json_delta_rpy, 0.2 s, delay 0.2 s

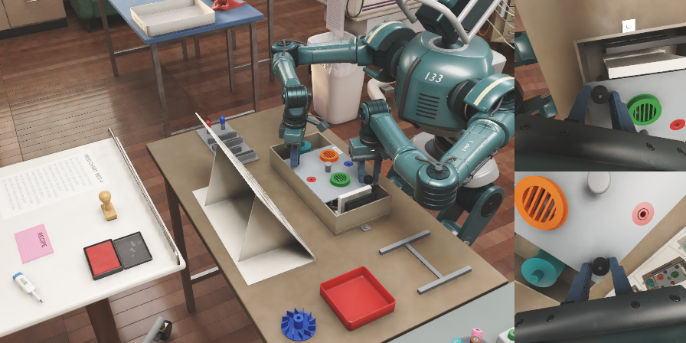R 421 -133 93, 0 0 -100, 62 78 0, 30. L 287 44 93, 0 1 -100, 93 -36 0, 31. Base. Camera 1068 1013 1008, -34 -74 -59, -90 44 -4

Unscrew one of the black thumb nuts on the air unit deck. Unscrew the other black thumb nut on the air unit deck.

{"right": {"rotation": {"roll": 0.0, "pitch": 0.0, "yaw": -11.2}, "grip": 0.00}, "left": {"position": {"x": 0.1, "y": 0.0, "z": 0.0}, "rotation": {"roll": -0.2, "pitch": 0.4, "yaw": -25.8}}}
